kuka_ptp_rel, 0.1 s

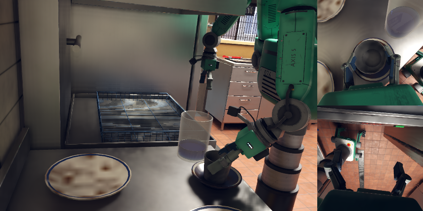R joints 170 -13 -6 144 28 -30 -28, 293 -289 105, 0 0 -100, 0 -100 0, 116. L joints 144 0 -28 140 -62 52 -161, 421 350 54, 60 -30 -74, -45 -89 0, 64. Torso joints 255. Base. Camera 656 966 390, -11 -95 -30, -99 9 9

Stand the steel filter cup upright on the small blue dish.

L: GRIP(91.9)
